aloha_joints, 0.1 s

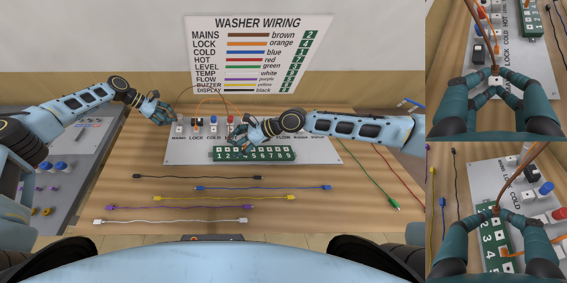R joints 99 59 -117 116 111 -30 52, 456 -88 108, 18 67 -72, 97 -24 2, 8, tips 18 -12 130, 19 12 130, -19 53 132, -19 -59 130. L joints 82 45 -95 65 134 -66 5, 578 182 107, 3 -69 -72, -100 0 -3, 7, tips 19 10 130, 19 -13 130, -19 -5 129, -19 5 130. Torso joints 674. Base. Camera 127 0 564, 58 0 -81, -1 -100 0
[1.435, 0.791, -1.662, 1.137, 2.343, -1.150, 0.087, 0.06, 0.019, 0.010, 0.130, 0.019, -0.013, 0.130, -0.019, -0.005, 0.129, -0.019, 0.005, 0.130, 1.719, 1.029, -2.046, 2.018, 1.943, -0.528, 0.906, 0.07, 0.018, -0.012, 0.130, 0.019, 0.012, 0.130, -0.019, 0.053, 0.132, -0.019, -0.059, 0.130, 0.674, 0.000, 0.000, 0.000]

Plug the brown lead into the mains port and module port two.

[1.435, 0.791, -1.662, 1.137, 2.343, -1.150, 0.087, 0.00, 0.019, -0.012, 0.118, 0.019, 0.021, 0.109, -0.019, 0.026, 0.107, -0.019, -0.027, 0.107, 1.720, 1.030, -2.046, 2.019, 1.944, -0.528, 0.905, 0.00, 0.018, 0.006, 0.122, 0.019, -0.018, 0.112, -0.019, 0.053, 0.133, -0.019, -0.059, 0.130, 0.674, 0.000, 0.000, 0.000]
